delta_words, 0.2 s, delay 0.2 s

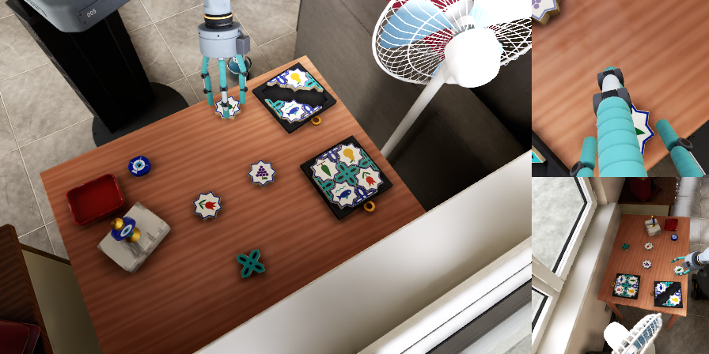R -87 790 542, 3 87 -48, -83 -24 -50, 83. Base. Camera 836, 2 92 39, 100 -2 0

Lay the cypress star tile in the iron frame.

R down 11 tipaway 0 B500500500
